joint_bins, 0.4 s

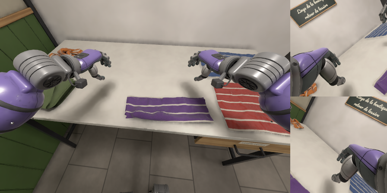R joints 56 60 -28 128 33 -57 40, 539 -204 977, 41 11 -91, 88 23 42, 50, tips 15 15 124, 21 79 125, 4 79 125, -13 79 122. L joints 58 54 -30 128 35 -59 35, 540 165 979, 40 -15 -90, -85 31 -43, 44, tips 15 -17 124, 21 -76 125, 4 -76 125, -12 -77 122. Torso joints 406. Base. Head 0 52. Camera 169 -1 1279, 62 0 -79, 0 -100 0

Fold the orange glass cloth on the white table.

127 129 129 128 128 129 128 132 128 128 128 128 128 128 128 128 128 128 128 128 128 128 128 129 128 127 128 117 128 128 128 128 128 128 128 128 128 128 128 128 128 163 172 132 128 128
